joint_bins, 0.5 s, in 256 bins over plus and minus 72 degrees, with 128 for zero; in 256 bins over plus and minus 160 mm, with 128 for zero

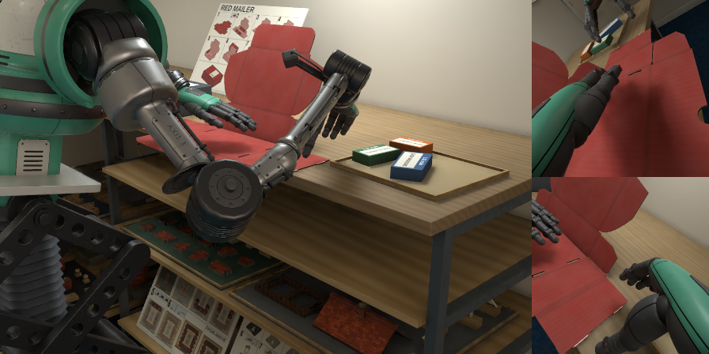R joints 15 46 12 116 82 -79 -7, 472 -257 878, -7 39 -92, 86 49 14, 93, tips 15 -7 124, 21 101 125, 4 101 125, -12 102 122, -28 101 104. L joints 28 34 -31 129 55 -68 -14, 420 14 826, 11 -21 -97, -41 88 -24, 30, tips 56 -104 75, 27 -143 97, 5 -153 102, -17 -145 97, -40 -124 85. Torso joints 180. Base. Camera -379 -1084 1205, 62 71 -32, 75 -66 -1

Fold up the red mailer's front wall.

123 124 123 121 124 133 120 249 128 128 128 128 128 128 128 128 128 128 128 128 128 128 128 129 130 124 123 131 132 128 77 128 128 128 128 128 128 128 128 128 128 128 128 128 128 128 152 128 128 128
